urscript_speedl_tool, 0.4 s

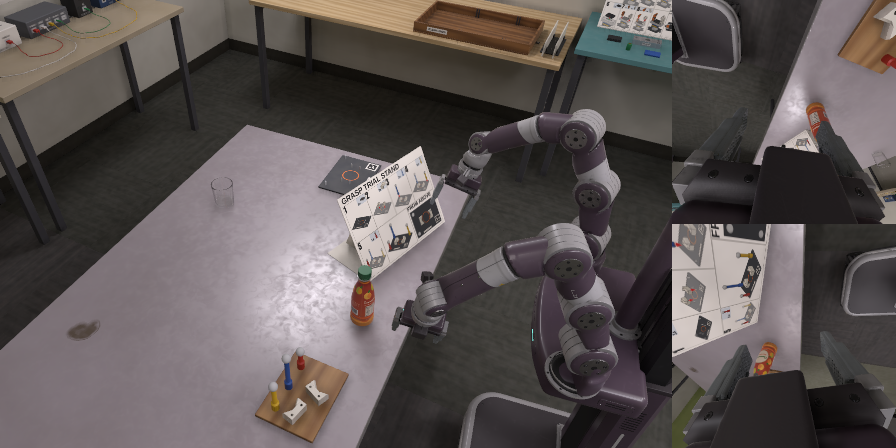R 355 1067 1274, -31 94 -12, 92 26 -30, 94. L 210 1097 833, -3 94 34, -96 -13 26, 94. Base. Camera 1341, 1 67 74, 100 -1 0

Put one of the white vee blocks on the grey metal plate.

speedl(in_tool([-0.001, 0.004, -0.003, 0.01, 0.00, 0.00]), a=5) # right
rq_move(0) # right
speedl(in_tool([0.000, -0.004, -0.002, 0.00, 0.00, 0.00]), a=5) # left
rq_move(0) # left
set_base([0.104, -0.030, 0.229])
